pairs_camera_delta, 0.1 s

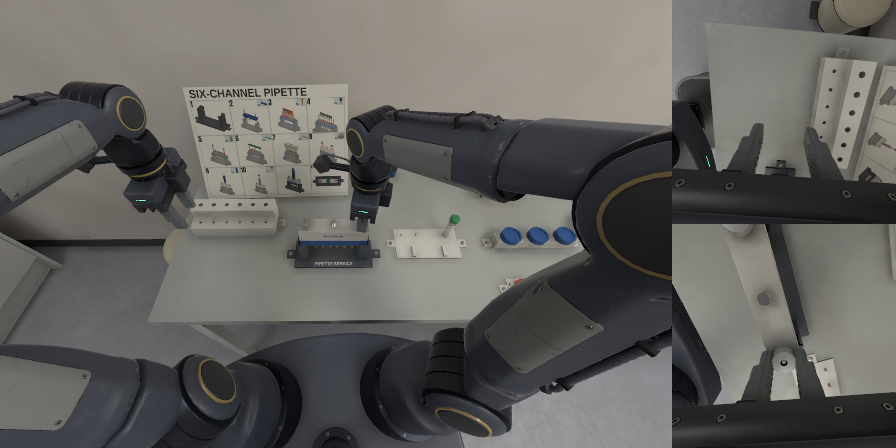R 58 -6 582, 0 57 82, 19 -81 56, 22. L -305 -22 539, 0 57 82, -1 -82 57, 42. Base. Head -6 55. Camera 1408, 0 -57 -82

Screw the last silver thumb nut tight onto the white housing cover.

R: position x=+0 y=+0 z=+0 rotation rx=+0.0 ry=+0.3 rz=+0.4 grip=+17 | L: position x=+0 y=+0 z=+0 grip=+1 | base forward=+0 left=+0 turn_left=+0.0 | head pan=+0.1 tilt=+0.0
